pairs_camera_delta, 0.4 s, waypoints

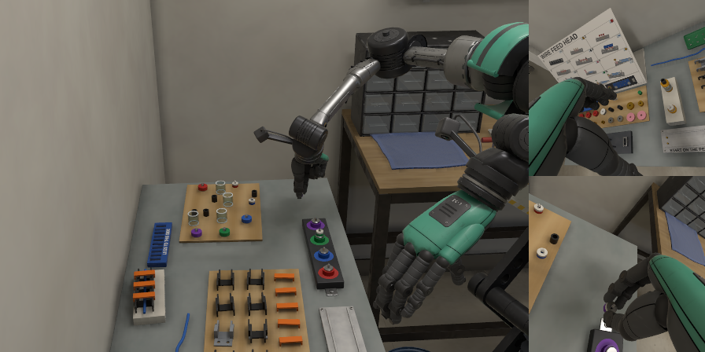R 84 33 1530, -6 88 47, 18 -45 87, 7, tips 15 34 125, 25 56 126, 7 56 125, -10 42 57, -22 41 52. L 196 142 815, 1 88 47, 90 -21 39, 96, tips 15 12 123, 21 -106 124, 4 -106 125, -13 -107 122, -28 -104 102. Base. Camera 827, 0 -89 -47

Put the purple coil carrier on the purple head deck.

R: position x=+36 y=+39 z=-36 rotation rx=-0.1 ry=+0.0 rz=+0.1 grip=-7 thumb thumb_x=+1 thumb_y=+8 thumb_z=-2 index index_x=-1 index_y=-4 index_z=-1 middle middle_x=+0 middle_y=-3 middle_z=-1 ring ring_x=+0 ring_y=+0 ring_z=+0 little little_x=+0 little_y=+0 little_z=+0 | L: position x=+0 y=+0 z=+0 | base forward=+0 left=+0 turn_left=+0.0
